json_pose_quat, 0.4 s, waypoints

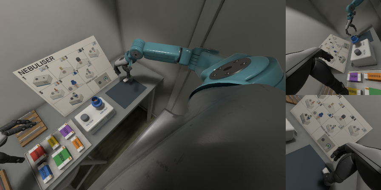R 529 -332 113, 0 1 -100, 97 25 0, 53, tips 15 12 124, 23 81 125, 7 80 125. L 457 161 197, 22 -26 -94, -61 71 -34, 96, tips 15 12 123, 21 -106 124, 4 -106 125. Base. Camera 102 -53 596, 39 -42 -82, -73 -68 0
{"right": {"position": [0.529, -0.332, 0.113], "rotation": [0.002, -0.614, -0.789, -0.004], "gripper": 0.053, "thumb": [0.015, 0.012, 0.124], "index": [0.023, 0.081, 0.125], "middle": [0.007, 0.080, 0.125]}, "left": {"position": [0.457, 0.161, 0.197], "rotation": [0.060, -0.343, 0.923, -0.164], "gripper": 0.096, "thumb": [0.015, 0.012, 0.123], "index": [0.021, -0.106, 0.124], "middle": [0.004, -0.106, 0.125]}, "base": [0.000, 0.000, 0.000]}

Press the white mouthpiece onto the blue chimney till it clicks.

{"right": {"position": [0.546, -0.391, 0.081], "rotation": [-0.001, -0.614, -0.789, 0.001]}}
